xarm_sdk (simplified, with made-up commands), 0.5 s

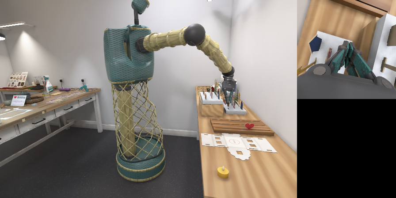R 533 -676 86, -23 -36 -90, -85 53 0, 2. Base. Camera -343 -1543 434, 28 92 -27, 95 -31 -5
arm.set_servo_cartesian([533.2, -676.5, 86.1, 179.8, -25.3, -122.1])
arm.set_gripper_position(16)
base.move(0.0, 0.0, 0.0)

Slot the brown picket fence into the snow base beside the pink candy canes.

arm.set_servo_cartesian([533.1, -678.8, 84.1, 179.8, -25.3, -122.1])
arm.set_gripper_position(0)
